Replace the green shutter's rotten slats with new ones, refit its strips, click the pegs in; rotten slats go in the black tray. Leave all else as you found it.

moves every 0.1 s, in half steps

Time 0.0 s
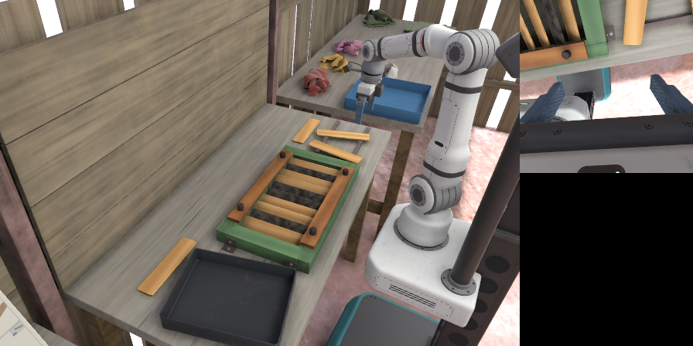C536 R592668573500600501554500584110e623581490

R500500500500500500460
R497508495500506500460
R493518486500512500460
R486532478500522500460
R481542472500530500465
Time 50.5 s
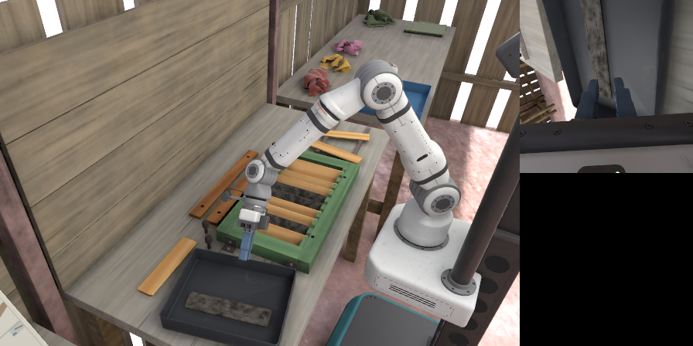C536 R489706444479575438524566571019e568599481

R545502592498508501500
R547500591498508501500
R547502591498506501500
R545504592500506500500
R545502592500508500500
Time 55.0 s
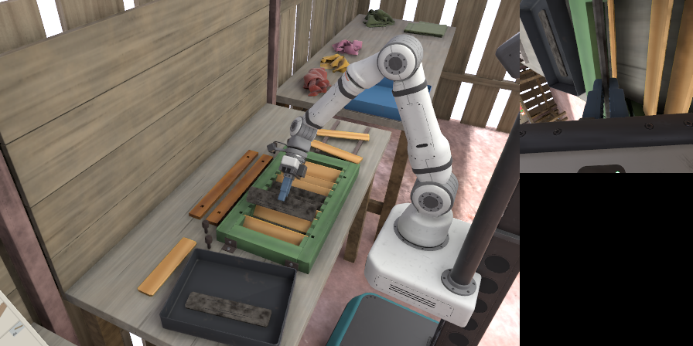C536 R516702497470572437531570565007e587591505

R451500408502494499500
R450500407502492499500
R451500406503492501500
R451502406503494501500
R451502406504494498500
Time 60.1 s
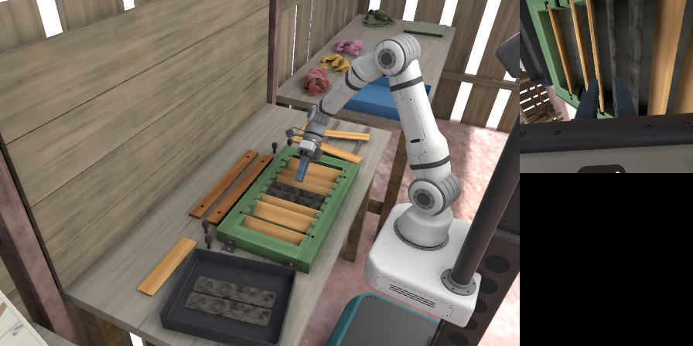C536 R535710534468573439533569565019e591596525

R517542534
R507528514
R502512504
hold
hold
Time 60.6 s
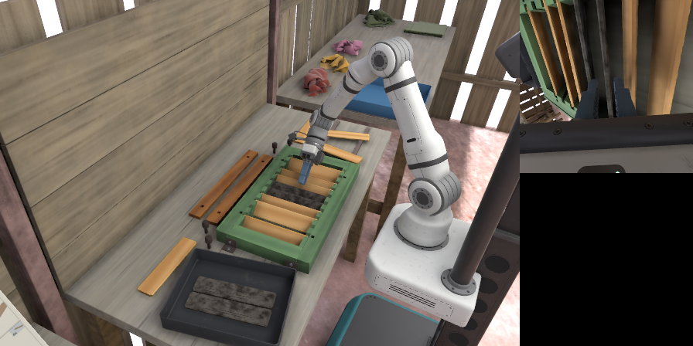C536 R537716539468573439533569565019e590600531

R497506495
R494514488
R491520482
R490522480
R494520483
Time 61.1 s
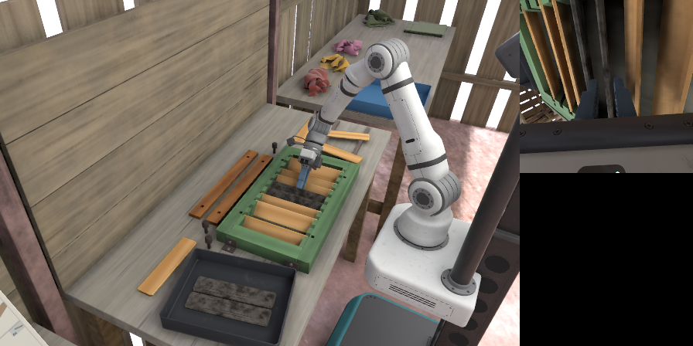C536 R535720536469573439533569565019e587601531

R494516488
R496508493
hold
R502500499
R500500500500500500481
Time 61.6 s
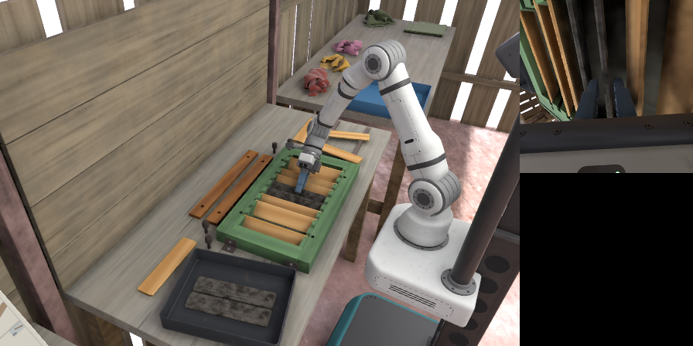C536 R534722534468573439533569565019e586602531

R500500500
hold
hold
hold
hold
R505488511
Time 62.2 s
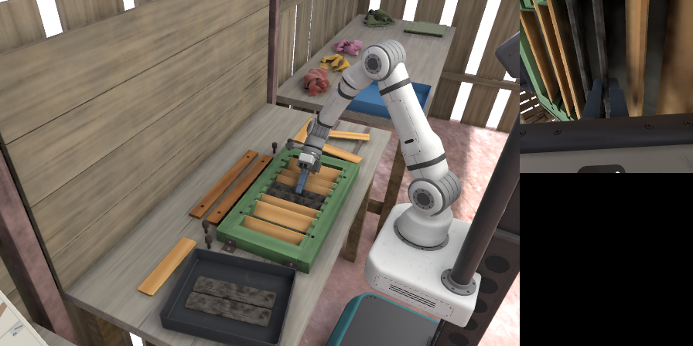C536 R534722534468573439533569565007e586602531

R511476521498500501500
R516464530
R517458536497500499500
R518448536496500500500
R514442527496500502500
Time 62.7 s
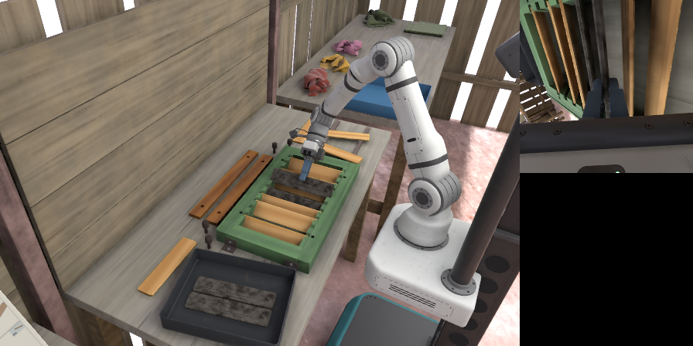C536 R538712542468571438533570563007e592599531

R494444488
R473450447502496499500
R460470417
R456490406500496500500
R452500403500496500500
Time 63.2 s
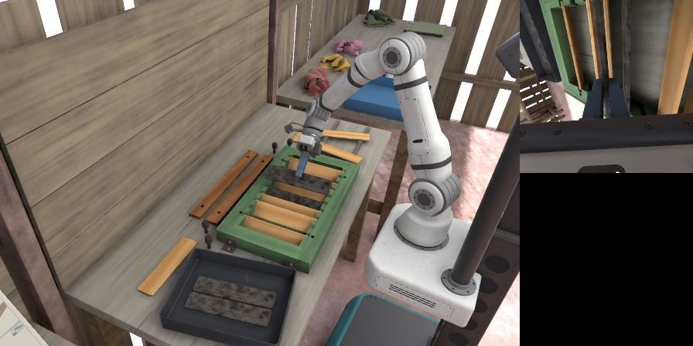C536 R532702528470572437531570564007e593593519

R451500401502496499500
R451500401502496499500
R452500403503496501500
R452500403503496501500
R451500401500496500500
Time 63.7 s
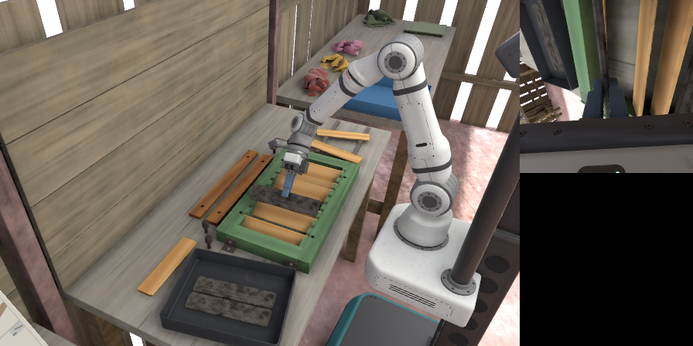C536 R518702501473573438529568567007e588591506

R451500401500494500500
R451502404
R452502403502496499500
R451502401502496499500
R450500402503496501500
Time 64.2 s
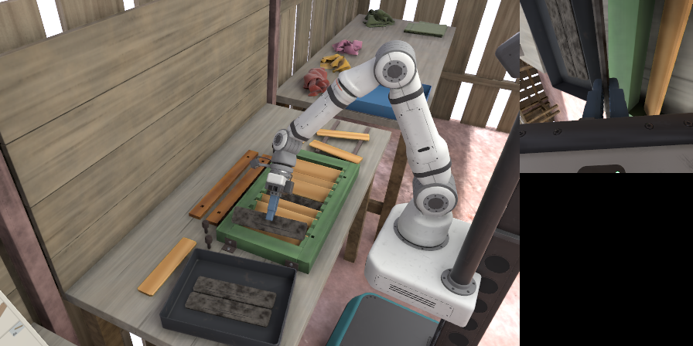C536 R505703474477574437527567569007e581592495

R451500401503496501500
R451500401500496500500
R450500402500496500500
R451502404502496499500
R450502402502496499500
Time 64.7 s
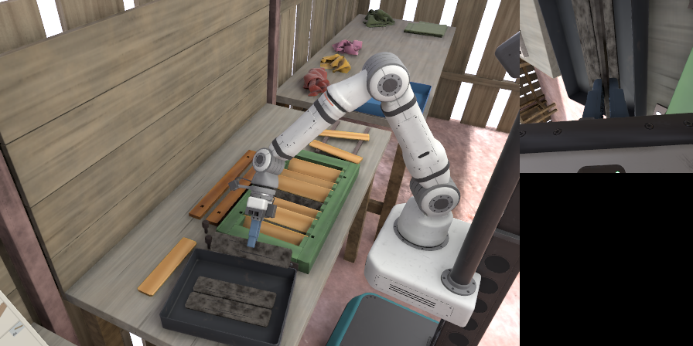C536 R492703448480576438524565572007e573596484

R450502402501496502500
R451504404501496502500
R455526413500496500500
R463552429500496500500
R478570457
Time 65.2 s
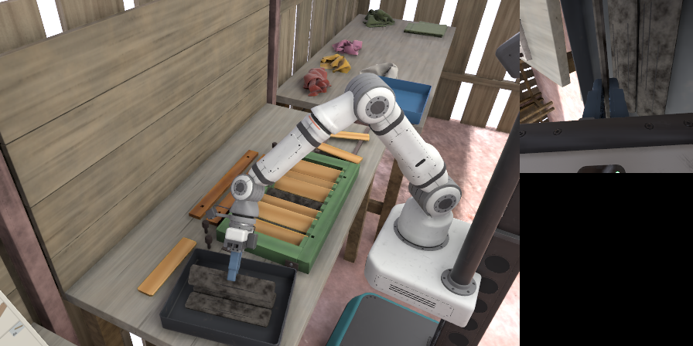C536 R480708424483577438521564574007e561605473

R492570484
R497556499
R499536503
R501516502
hold
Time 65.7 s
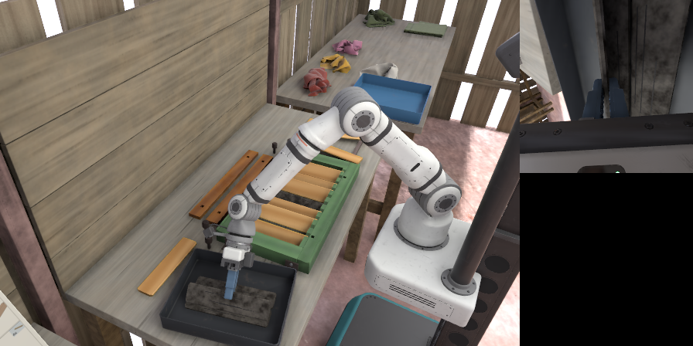C536 R479720422482575437521566573007e555611471

R503508501504500498500
hold
hold
R502508499504500498523
hold
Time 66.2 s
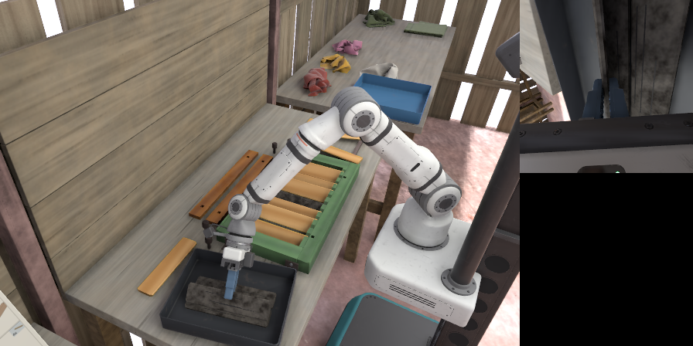C536 R479720422482576437521565573009e555611471

R500508500
hold
R501498502
hold
R501498502
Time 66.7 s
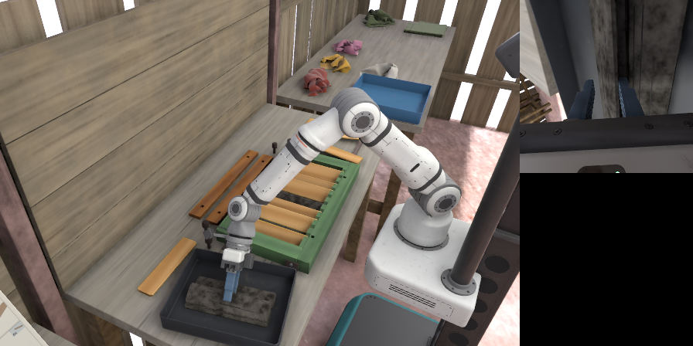C536 R479721422483577438521564574030e554612470

R503488510
R506472520
R509442527
R511422535500502500489
R525438557498502501500
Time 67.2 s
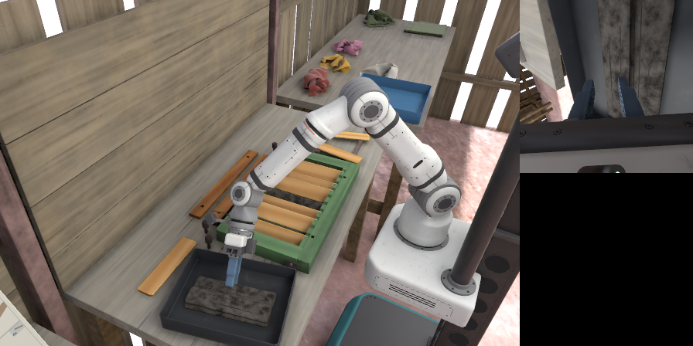C536 R480710427482577438522564574030e561605474

R539468579498504501500
R545488592498504501500
R549496594500504500500
R549502594499506498500
R549502594497506499500
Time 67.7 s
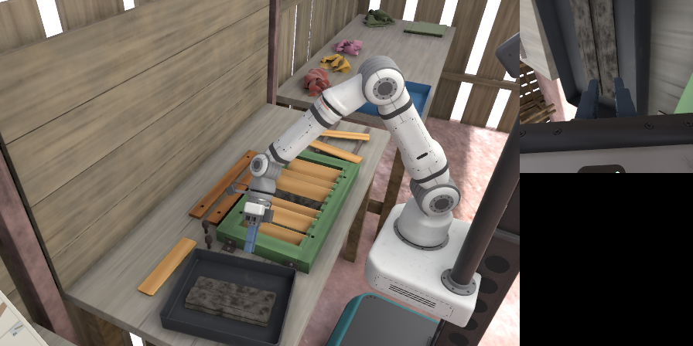C536 R492706451479576438524566571019e571597486

R547502595498506501500
R547502595500504500500
R549502594500504500500
R549502596500506500500
R549502596500506500500
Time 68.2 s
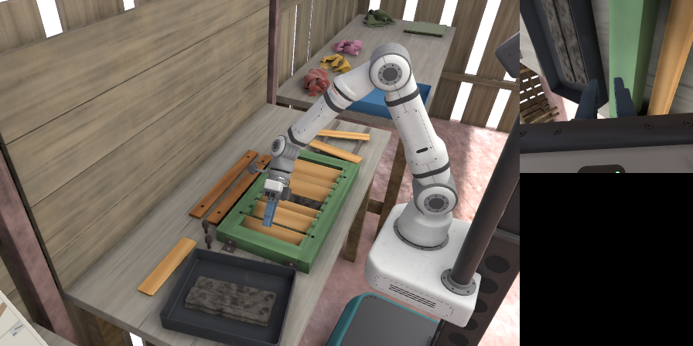C536 R506706477475574438528567569019e580593497

R547502595498504501500
R547502595497504499500
R547502595499506498500
R547502595500506500500
R547502595500504500500
